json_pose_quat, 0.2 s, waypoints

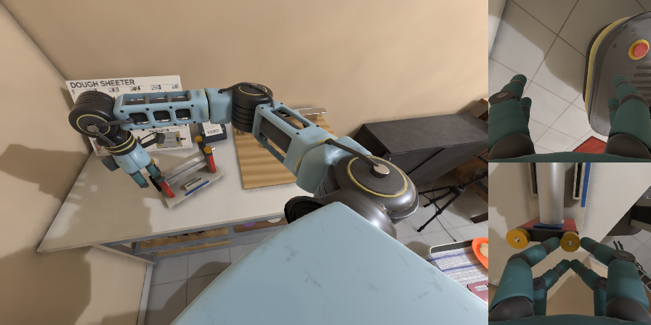R 487 -37 949, 0 0 -100, -100 2 0, 25, tips 19 -20 131, 19 21 131, -19 8 132, -19 -6 132. L 93 290 373, 0 0 -100, 0 -100 0, 112, tips 19 66 131, 19 -66 131, -19 -66 131, -19 66 131. Base. Head -44 52. Camera 106 -52 1355, 44 -44 -78, -70 -72 0
{"right": {"position": [0.487, -0.037, 0.949], "rotation": [0.000, -0.699, 0.715, 0.001], "gripper": 0.025, "thumb": [0.019, -0.020, 0.131], "index": [0.019, 0.021, 0.131], "middle": [-0.019, 0.008, 0.132], "ring": [-0.019, -0.006, 0.132]}, "left": {"position": [0.093, 0.290, 0.373], "rotation": [0.001, -1.000, 0.001, 0.001], "gripper": 0.112, "thumb": [0.019, 0.066, 0.131], "index": [0.019, -0.066, 0.131], "middle": [-0.019, -0.066, 0.131], "ring": [-0.019, 0.066, 0.131]}, "base": [0.000, 0.000, 0.000], "head": [-0.774, 0.899]}

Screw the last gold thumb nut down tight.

{"right": {"position": [0.490, -0.037, 0.949], "rotation": [0.000, -0.641, 0.768, 0.002], "gripper": 0.005, "thumb": [0.019, -0.003, 0.124], "index": [0.019, -0.005, 0.120], "middle": [-0.019, -0.015, 0.118], "ring": [-0.019, 0.017, 0.118]}, "left": {"position": [0.093, 0.291, 0.373]}}
